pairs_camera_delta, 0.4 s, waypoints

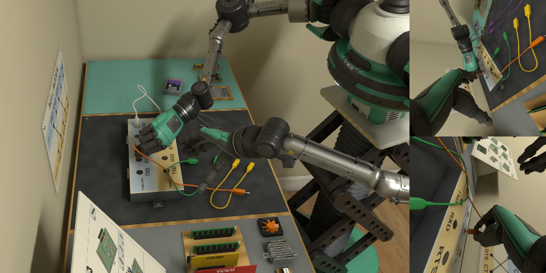R -170 38 1118, -82 44 36, -12 48 -87, 0, tips 9 37 124, 16 57 126, 7 45 63, -10 43 55, -22 42 51. L -21 73 943, -68 66 33, 25 62 -74, 96, tips 15 12 123, 21 -106 124, 4 -106 125, -13 -107 122, -28 -104 102. Base. Camera 1629, 7 -78 -63

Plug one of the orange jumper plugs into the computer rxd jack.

R: position x=-4 y=+2 z=+3 rotation rx=+0.1 ry=+0.2 rz=-0.1 thumb thumb_x=+8 thumb_y=+20 thumb_z=-7 index index_x=+4 index_y=-21 index_z=-8 middle middle_x=+0 middle_y=+0 middle_z=-1 ring ring_x=+0 ring_y=+0 ring_z=+0 little little_x=+0 little_y=+1 little_z=+0 | L: position x=-1 y=+0 z=+0 | base forward=+0 left=+0 turn_left=+0.0
